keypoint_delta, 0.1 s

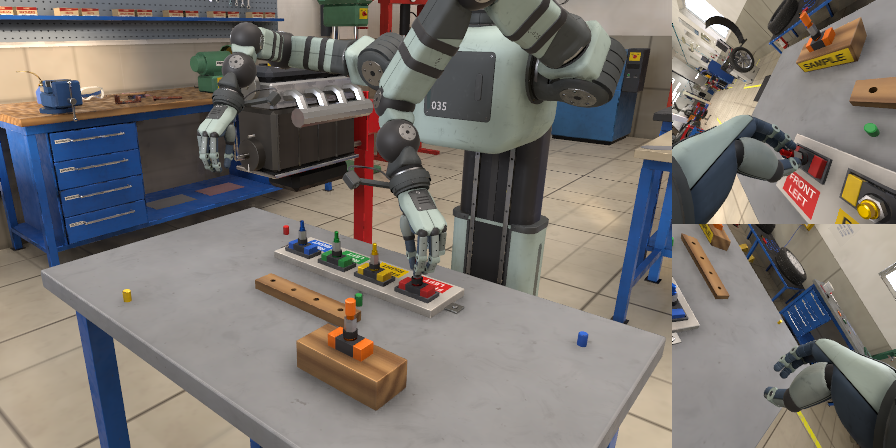R -230 257 1071, 1 100 0, -46 0 -89, 22, tips 12 22 104, 20 56 105, 5 57 105, -8 34 55. L 125 349 780, 1 100 1, -39 -1 92, 8, tips 13 -30 104, 20 -51 105, 5 -50 105, -9 -34 55. Base. Camera 411, 0 34 94, 100 0 0

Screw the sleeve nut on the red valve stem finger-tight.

R500500500t500499500i500500500m500500500r500500500 L501501501504501491494501504t501489496i499506498m500504499r500500497 B500500500
